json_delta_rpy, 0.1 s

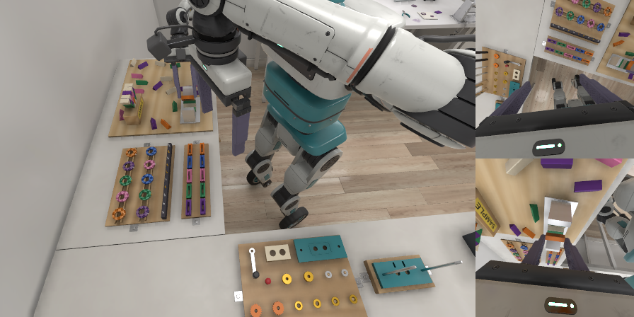R 366 -278 938, 24 53 -81, -91 42 0, 49. L 422 123 1168, 0 0 -100, 0 -100 0, 128. Base. Camera 569 419 1532, -30 -47 -83, -86 52 2

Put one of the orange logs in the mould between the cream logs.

{"right": {"position": {"x": -0.1, "y": -0.1, "z": -2.8}, "grip": 0.36}}
